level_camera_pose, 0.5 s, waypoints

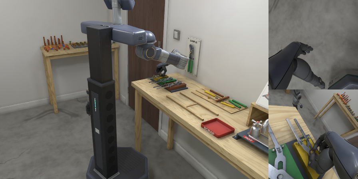R 224 718 1891, -3 100 2, -87 -3 50, 2, tips 18 34 106, 18 59 108, 6 44 64, -10 41 58, -21 40 52. L -377 1117 1925, 26 88 -40, 49 -48 -73, 96, tips 15 12 123, 21 -106 124, 4 -106 125, -13 -107 122, -28 -104 102. Base. Camera 1612, 0 41 91, 100 0 0
R556679723497600502413497550002t500500500i500500500m500500500r500500500l500500500 L406779731526588460549452427096t500500500i500500500m500500500r500500500l500500500 B500500500

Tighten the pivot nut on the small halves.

R557680722499600504475496597000t500507497i501492496m500501498r499502498l500502498
